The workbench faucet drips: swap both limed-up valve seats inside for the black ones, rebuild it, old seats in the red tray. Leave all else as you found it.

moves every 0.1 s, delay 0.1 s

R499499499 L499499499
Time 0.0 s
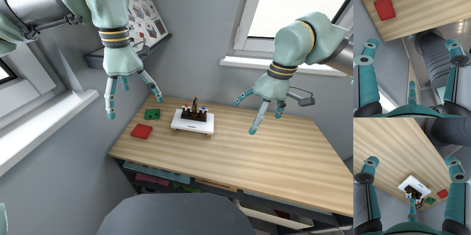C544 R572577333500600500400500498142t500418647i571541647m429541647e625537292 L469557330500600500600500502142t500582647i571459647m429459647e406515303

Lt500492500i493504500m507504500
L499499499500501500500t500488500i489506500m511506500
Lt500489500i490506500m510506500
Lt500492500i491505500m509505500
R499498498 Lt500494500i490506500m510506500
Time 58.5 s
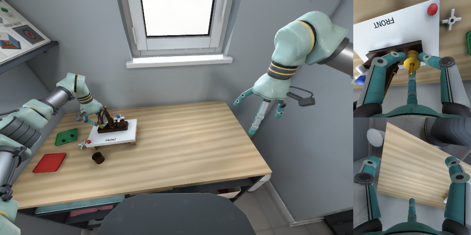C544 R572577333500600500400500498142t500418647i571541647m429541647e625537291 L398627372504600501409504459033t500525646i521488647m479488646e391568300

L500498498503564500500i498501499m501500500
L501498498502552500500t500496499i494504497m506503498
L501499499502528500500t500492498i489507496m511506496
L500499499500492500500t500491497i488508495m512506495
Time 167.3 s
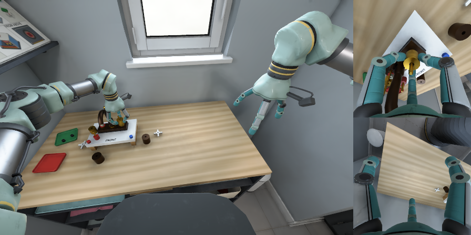C544 R572577333500600500400500498142t500418647i571541647m429541647e625537292 L423626376495600499599505491030t500523646i521488646m481489646e402554310

L500499498501469500500t500499499i498501499m502501499
L500499498499512500500t500501500i501500500m500500499
L500499499498549500500t500502500i501499500m498499500
L500498499498564500500t500500501i499500500m501500500
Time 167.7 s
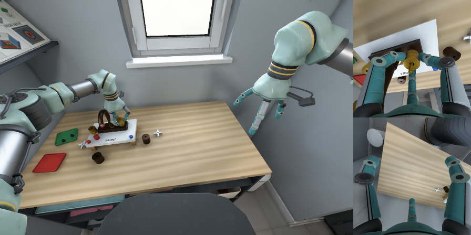C544 R572577333500600500400500498142t500418647i571541647m429541647e625537292 L423626376496600499594504533032t500524646i522488646m480489646e402555310

L500498499498552499500t500496499i494503498m507504498
L500498498499529500500t500491497i489506496m512507495
L500498498500493500500t500488495i485509493m516509492
L500498498502463500500i485508493
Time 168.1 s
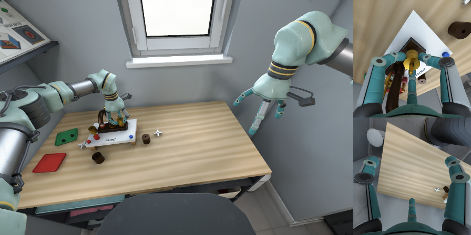C544 R572577333500600500400500498142t500418647i571541647m429541647e625537292 L423626376496600499597504478030t500523646i521488646m480489646e402553310

L500498499503442500500
L500498499503435500500t500491496i487506494m513508494e503511501
L500496498502450500500t500490495i485507493m515508493
L500494498t500489496i485508493m515509493
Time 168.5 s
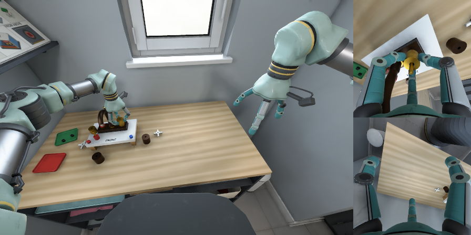C544 R572577333500600500400500498142t500418647i571541647m429541647e625537292 L423626376496600499595504531030t500523646i521489646m481489646e402555310

L500493498
Lt500494498i490505496m510506496
Lt500493497
hold
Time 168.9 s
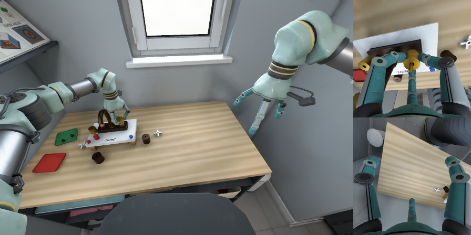C544 R572576333500600500400500498142t500418647i571541647m429541647e625537292 L423624376496600499588504547030t500523646i521489646m480489646e402555310

hold
L500494499500512500500t500492496i488506495m513507494
L500489499499522500500t500490496i486507494m514508493
L500481499499522500500t500489495i485508493m516509492
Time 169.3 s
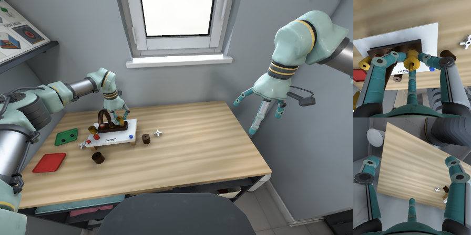C544 R572576333500600500400500498142t500418647i571541647m429541647e625537292 L423624376496600499590504544030t500523646i521489646m481489646e402554310

L500474498499515500500t500489496
L500464498500507500500
L502459498
L512464500
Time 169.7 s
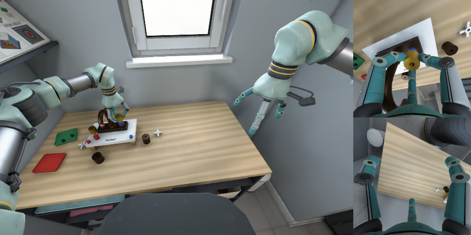C544 R572576333500600500400500498142t500418647i571541647m429541647e625537292 L423616376496600499596504528030t500523646i521489646m481489646e402548309

L523479502
L531504504
L532528505
L527545504
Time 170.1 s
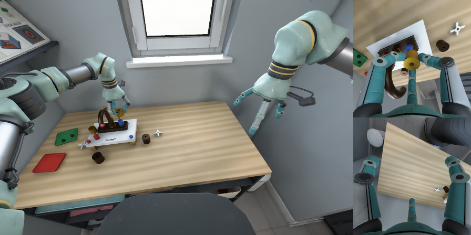C544 R572576333500600500400500498142t500418647i571541647m429541647e625537292 L430611377496600499596504528030t500523646i521489646m481489646e406547312

L520553502
L512550500
L506543499
L502528498
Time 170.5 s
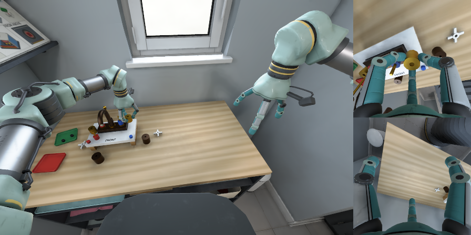C544 R572576333500600500400500498142t500418647i571541647m429541647e625537291 L436626378496600499596505528030t500523646i521489646m481489646e410556314

L501515498
hold
hold
hold
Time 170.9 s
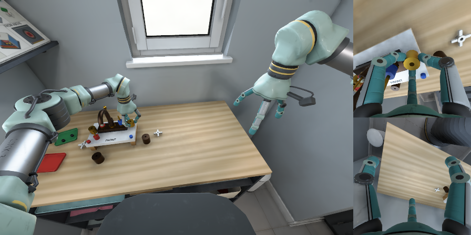C544 R572576333500600500400500498142t500418647i571541647m429541647e625537292 L436632378496600499596504528030t500523646i521489646m481489646e411559314

hold
hold
hold
L499498498
L498498498
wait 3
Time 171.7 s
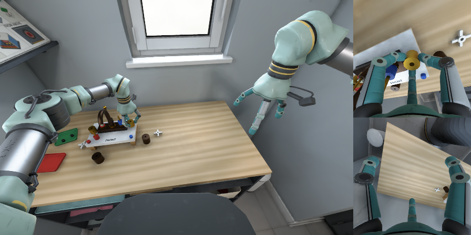C544 R572576333500600500400500498142t500418647i571541647m429541647e625537292 L436632378496600499596504528030t500523646i521489646m481489646e411559314

hold
L499502498500500499500
L498505497t500492497i488505495m512506495
Lt500497499i496502499m504502499
L499503497500501499500t500501500i501500500m499500500
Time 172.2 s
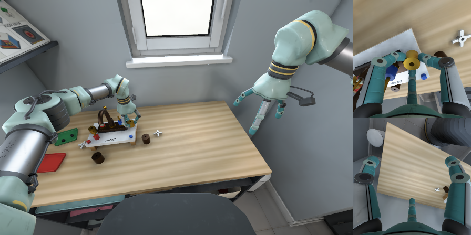C544 R572576333500600500400500498142t500418647i571541647m429541647e625537292 L436633378496600499596504528030t500523646i521489646m480489646e410560314

Lt500502500i502499500m498499500
L500498498500502499500t500503500i502498500m497499500
L500486498t500503500i503498500m497498500
L497472498500501500500t500501500i501499500m500499500
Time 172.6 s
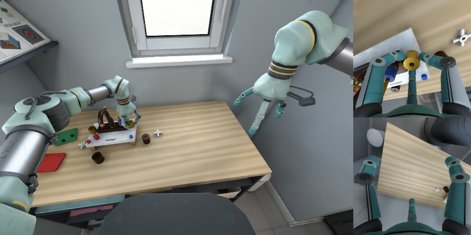C544 R572576333500600500400500498142t500418647i571541647m429541647e625537292 L436634378497600499596503527036t500526646i523487646m478488646e410560314

L485462497t500495499i494503498m507503498
L471461494500499501500t500498500i498501500m501500500
L463469493t500497499i496502499m504502499
L463479493t500493498i491505497m509505497
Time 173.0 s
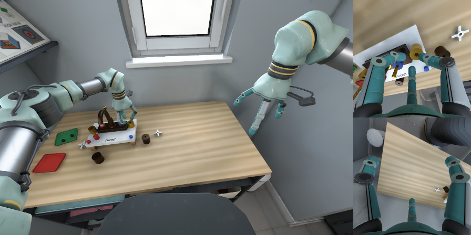C544 R572576333500600500400500498142t500418647i571541647m429541647e625537292 L429622377497600499596503527031t500524646i521488645m480488646e405553312

L473489494500499500500t500501501i501499501m498499501
Li503498502
hold
hold
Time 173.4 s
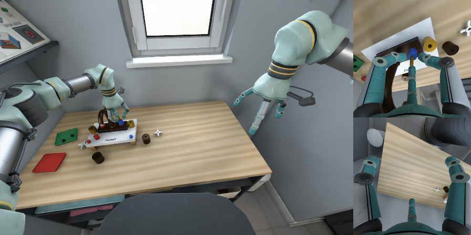C544 R572576333500600500400500498142t500418647i571541647m429541647e625537292 L423620376497600499596503527031t500524646i520488646m480488646e402552310

hold
hold
hold
L500506498
L500513498
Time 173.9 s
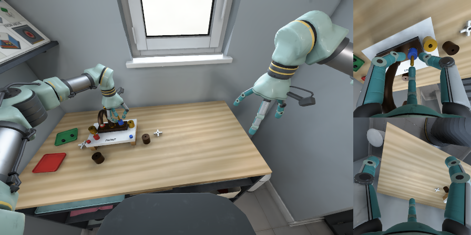C544 R572576333500600500400500498142t500418647i571541647m429541647e625537292 L423620376497600499596504527033t500525647i521488646m479488647e401552310

L500518498
L500518498t500496500i497502500m503502500
L500513498t500495500i496502500m504503500
Lt500495500i496502500m504503500
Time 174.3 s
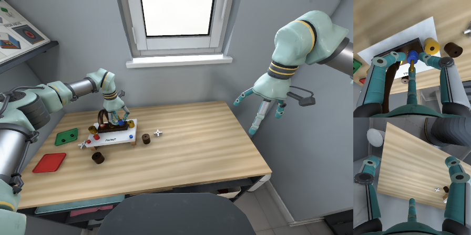C544 R572576333500600500400500498142t500418647i571541647m429541647e625537292 L423625376497600499596504527030t500523647i520488647m480488647e402554310

L500502498500501500500t500495500i496502500m504503500
L500500499500502500500t500498499i497502499m503502499
Lt500494497i492505496m508504496
L500497499500502500500t500489495i486508493m514508493
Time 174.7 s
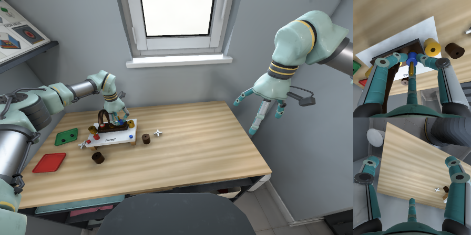C544 R572576333500600500400500498142t500418647i571541647m429541647e625537292 L423627376497600499596504526021t500518646i517491646m484491646e402555310

L500490498t500487494i484509491m516509491
L501482496m515508492
L507481484m514508492
L515488470t500489495
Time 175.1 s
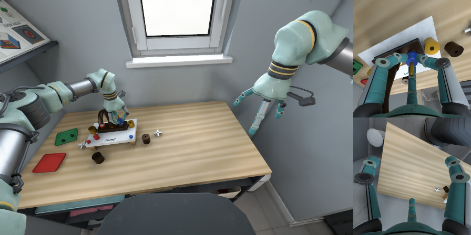C544 R572576333500600500400500498142t500418647i571541647m429541647e625537292 L424623375497600499597504525019t500517646i516491646m485491646e401553309

Re498499502 L521504459e478506486
L523521455
L518531464
L511531477
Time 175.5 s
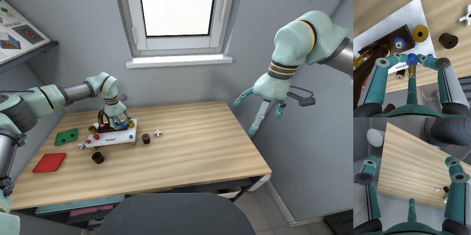C544 R572576333500600500400500498142t500418647i571541647m429541647e625537292 L430627363496600499597504525019t500517646i516491646m485492646e394556305

L506522489
L502513495
hold
hold
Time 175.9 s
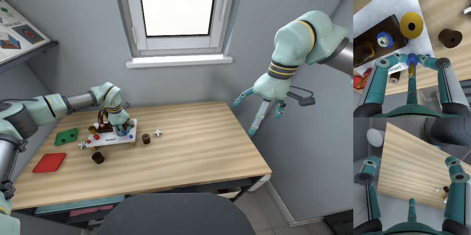C544 R572576333500600500400500498142t500418647i571541647m429541647e625537292 L431633361496600499597504525019t500517646i516491646m485492646e394559304

hold
hold
hold
L500502499
L500506499500500499500t500491496i489507494m511507494
